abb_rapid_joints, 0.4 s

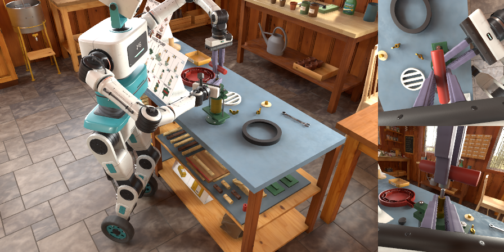R joints 65 20 -89 90 -23 9 -92, 471 199 238, 16 98 -13, 99 -16 0, 15. L joints 129 35 -123 96 -60 79 10, 470 193 301, 0 0 -100, -64 -77 0, 25. Torso joints 385. Base. Camera 771 -1263 1037, -24 77 -59, 96 29 -1
T_ROB_R: MoveAbsJ [64.6,20.1,-89.5,90.3,-23.3,8.6,-92.1], vmax, fine, tool0;
T_ROB_R: g_MoveTo 14.9;
T_ROB_L: MoveAbsJ [128.5,35.3,-123.1,96.4,-60.2,79.4,9.7], vmax, fine, tool0;
T_ROB_L: g_MoveTo 24.8;
Set_torso [385.2];
Set_base [0.0,0.0,0.0];

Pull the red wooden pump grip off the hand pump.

T_ROB_R: MoveAbsJ [64.8,24.1,-89.6,93.7,-23.5,9.1,-91.8], vmax, fine, tool0;
T_ROB_R: g_MoveTo 39.9;
T_ROB_L: MoveAbsJ [131.1,36.7,-120.9,98.2,-59.0,82.8,7.1], vmax, fine, tool0;
T_ROB_L: g_MoveTo 0.0;
